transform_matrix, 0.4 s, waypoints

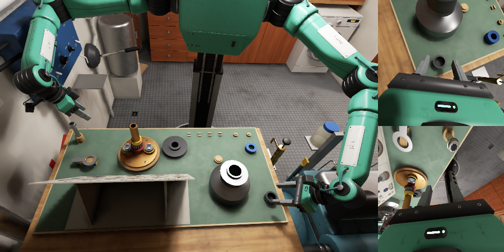R 457 -484 1095, -28 31 -91, -74 -67 0, 48. L 655 265 980, -25 -59 -77, -92 38 1, 58. Base. Camera 980 -78 1685, -65 0 -76, -7 100 6
right matrix: 0.612 -0.738 -0.285 0.457 -0.671 -0.675 0.308 -0.484 -0.419 0.003 -0.908 1.095; gripper: 0.048
left matrix: -0.289 -0.925 -0.248 0.655 -0.711 0.381 -0.592 0.265 0.642 0.006 -0.767 0.980; gripper: 0.058
base: 0.000 0.000 0.000

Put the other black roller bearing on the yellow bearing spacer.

right matrix: 0.612 -0.738 -0.285 0.457 -0.671 -0.675 0.307 -0.484 -0.419 0.003 -0.908 1.095
left matrix: -0.288 -0.925 -0.248 0.651 -0.711 0.380 -0.592 0.256 0.642 0.006 -0.767 0.936
